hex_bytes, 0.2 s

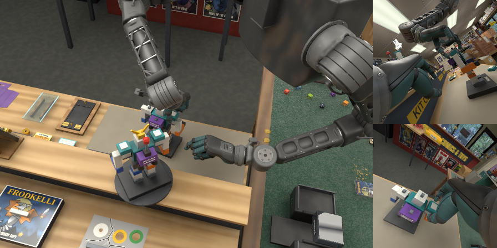R 3 795 741, -2 100 2, 41 -2 91, 26, tips 15 18 124, 15 75 125, 6 43 72, -10 40 65. L 68 849 628, -75 65 12, 64 76 -11, 21, tips 14 -21 125, 15 -72 126, 6 -43 75, -10 -40 66. Base. Camera 979, 4 75 66, 100 -6 0

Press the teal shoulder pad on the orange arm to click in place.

8097F77B4800800800BBA800800800800800800800802812800800800800800800800800800C74800800800800800800800800800800800800800800800
